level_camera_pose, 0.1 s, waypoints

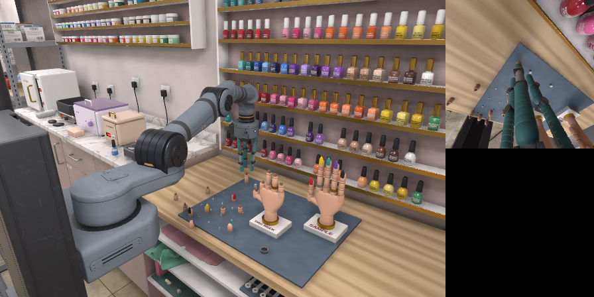R 86 534 1166, 0 100 -1, 81 0 59, 31. Base. Camera 620, -1 36 93, 100 2 0
R521633542500600499581500559031 B500500500

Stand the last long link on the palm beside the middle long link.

R522635542500600500581500559031
